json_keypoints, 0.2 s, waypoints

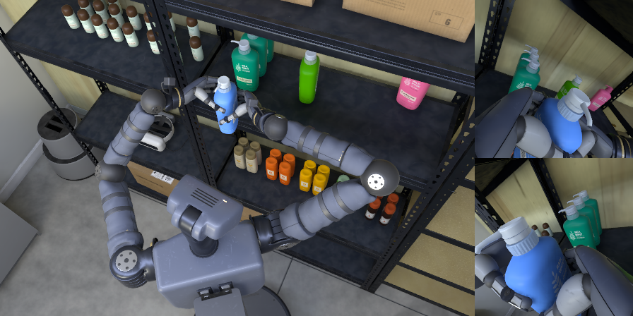R 467 -157 173, 38 80 -47, 90 -43 0, 92, tips 15 -13 123, 19 95 125, 2 94 127, -14 92 123, -28 81 109. L 467 -159 221, -43 -81 -39, -89 46 1, 86, tips 16 3 125, 20 -100 126, 4 -96 126, -12 -96 122, -28 -96 106. Camera -379 -96 1288, 50 -4 -86, -22 -97 -8
{"right": {"points": [421.1, -252.7, 229.4, 416.1, -133.1, 172.7, 517.4, -181.5, 172.7], "thumb": [14.8, -12.8, 122.7], "index": [19.2, 95.4, 125.1], "middle": [2.4, 93.6, 127.1], "ring": [-13.5, 91.8, 122.8], "little": [-27.7, 81.0, 109.3]}, "left": {"points": [518.6, -61.3, 268.2, 419.7, -134.3, 222.0, 513.8, -183.5, 220.7], "thumb": [16.2, 3.3, 125.1], "index": [19.9, -99.9, 125.6], "middle": [3.6, -95.9, 125.5], "ring": [-12.4, -96.1, 121.7], "little": [-27.7, -96.5, 106.4]}}

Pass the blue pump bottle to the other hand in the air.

{"right": {"points": [410.3, -261.7, 231.6, 403.8, -141.5, 174.4, 508.4, -191.6, 174.9], "thumb": [15.3, -24.9, 115.6], "index": [20.7, 114.9, 119.1], "middle": [4.5, 116.0, 121.1], "ring": [-12.0, 113.6, 117.8], "little": [-28.3, 107.1, 100.4]}, "left": {"points": [519.4, -60.4, 269.2, 427.9, -137.5, 222.7, 508.8, -179.3, 222.0], "thumb": [16.7, -38.2, 124.7], "index": [20.3, -81.6, 128.5], "middle": [3.9, -78.2, 124.3], "ring": [-12.4, -92.6, 122.1], "little": [-27.8, -97.5, 106.2]}}
